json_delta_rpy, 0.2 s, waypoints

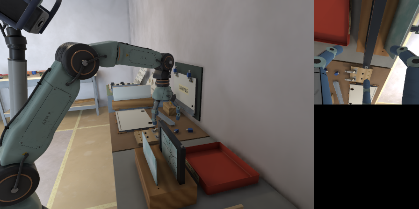R 484 221 1058, 0 1 -100, -94 35 0, 115, tips 0 -66 147, 56 32 146, -56 33 146. Base. Camera 239 -539 1374, 26 92 -30, 96 -28 -2

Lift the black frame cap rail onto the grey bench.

{"arm": {"position": {"x": 0.9, "y": -8.3, "z": 0.1}, "rotation": {"roll": -0.1, "pitch": 0.5, "yaw": -13.8}, "grip": 0.69, "thumb": {"thumb_x": 0.0, "thumb_y": 5.0, "thumb_z": 0.1}, "index": {"index_x": -10.9, "index_y": -6.0, "index_z": 0.1}, "middle": {"middle_x": 11.0, "middle_y": -6.0, "middle_z": 0.0}}}
